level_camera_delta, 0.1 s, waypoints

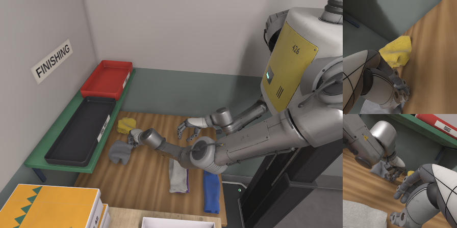R 101 774 686, -39 91 -13, -91 -35 22, 26, tips 15 30 134, 25 72 135, 7 72 135, -11 72 131. L -171 859 704, -34 94 2, 48 20 -86, 0, tips 17 -41 135, 26 -53 135, 7 -54 137, -11 -51 131. Base. Camera 885, 3 66 75, 100 -4 0

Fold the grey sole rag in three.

R500500500500500500501t500499500i500500500m500500500r500500501 L499499499500500500500t503478492i496511496m499508496r500500500 B500500500
